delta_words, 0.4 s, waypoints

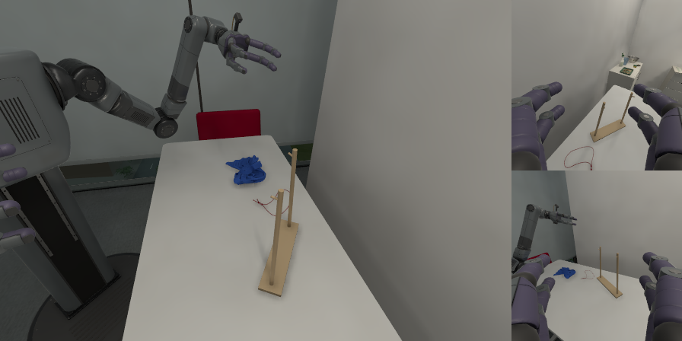R -344 214 264, 76 7 65, 65 1 -76, 151, tips 22 -87 176, 22 87 176, -22 87 176, -22 -87 176. L 16 134 821, 66 26 -70, -71 -6 -70, 120, tips 22 71 176, 22 -68 176, -22 -68 176, -22 68 176. Camera 699, 1 56 83, 100 -2 0

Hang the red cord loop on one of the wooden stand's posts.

R right 0 L right 2 down 104 near 10 tipaway 8 ccw 7 tipleft 12 close 27t500488500i500518500m500518500r500482500
